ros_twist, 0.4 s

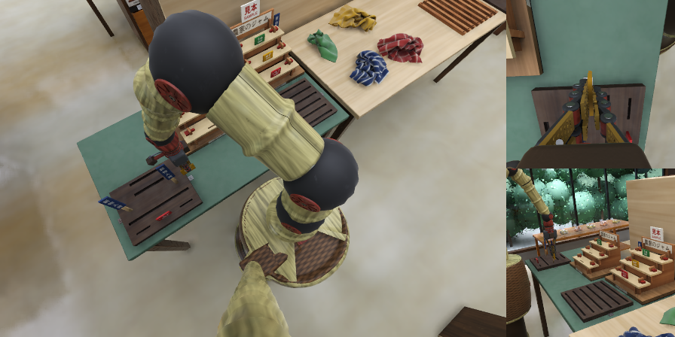R 437 205 100, -1 1 -100, -100 -1 1, 5. Base. Camera 22 162 911, 29 -21 -93, -57 -82 0

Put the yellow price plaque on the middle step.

twist: {linear: {x: 0.194, y: -0.181, z: 0.064}, angular: {x: 0.00, y: 0.00, z: 0.00}}
gripper: {position: 0.000}
cmd_vel: {linear: {x: 0.000, y: 0.000}, angular: {z: 0.000}}
